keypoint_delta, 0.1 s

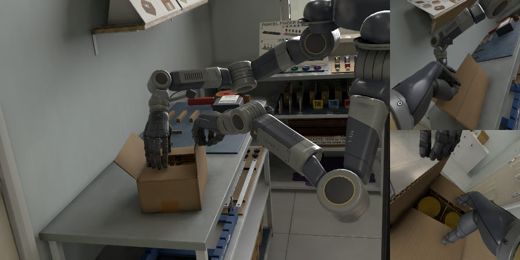R -149 546 1332, -1 100 -1, -10 -1 -99, 96, tips 14 -13 123, 21 104 125, 4 107 125, -13 107 122, -28 103 103. L -12 482 1258, -30 86 41, 45 51 -73, 0, tips 13 -43 121, 22 -50 126, 3 -50 125, -12 -50 121, -25 -54 109. Base. Camera 668, -4 33 94, 99 11 0

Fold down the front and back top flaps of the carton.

R497505501501499501501499501t503501501i500501500m501499499r500500500l500501499 L469509504509503500509503500t501500501i500499500m501501500r500499500l497501500 B500500500
